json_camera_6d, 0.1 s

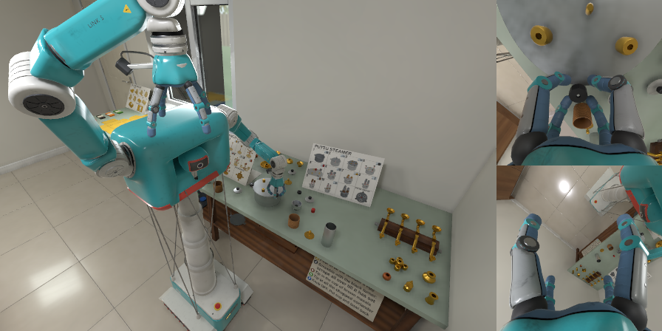R -138 -96 481, 0 83 55, 62 -44 66, 126, tips 0 -73 123, 72 0 123, 0 72 123, -72 0 123. L 159 163 1316, 1 83 55, 25 -53 81, 37, tips 0 25 123, 25 0 123, 0 -25 123, -25 0 123. Base. Camera 970, 0 -84 -55
{"right": {"position": [-0.138, -0.096, 0.481], "rotation": [-0.789, -0.337, 0.514, 0.615, -0.436, 0.657], "gripper": 0.126, "thumb": [0.000, -0.073, 0.123], "index": [0.072, 0.000, 0.123], "middle": [0.000, 0.072, 0.123], "ring": [-0.072, 0.000, 0.123]}, "left": {"position": [0.159, 0.163, 1.316], "rotation": [-0.967, -0.135, 0.214, 0.253, -0.534, 0.807], "gripper": 0.037, "thumb": [0.000, 0.025, 0.123], "index": [0.025, 0.000, 0.123], "middle": [0.000, -0.025, 0.123], "ring": [-0.025, 0.000, 0.123]}, "base": [0.000, 0.000, 0.000]}

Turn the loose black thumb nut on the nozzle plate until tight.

{"right": {"position": [-0.138, -0.096, 0.481], "rotation": [-0.788, -0.337, 0.515, 0.615, -0.436, 0.657], "gripper": 0.126, "thumb": [0.000, -0.073, 0.123], "index": [0.072, 0.000, 0.123], "middle": [0.000, 0.072, 0.123], "ring": [-0.072, 0.000, 0.123]}, "left": {"position": [0.159, 0.164, 1.315], "rotation": [-0.967, -0.137, 0.216, 0.256, -0.533, 0.806], "gripper": 0.035, "thumb": [0.000, 0.023, 0.123], "index": [0.023, 0.000, 0.123], "middle": [0.000, -0.023, 0.123], "ring": [-0.022, 0.000, 0.123]}, "base": [0.000, 0.000, 0.000]}
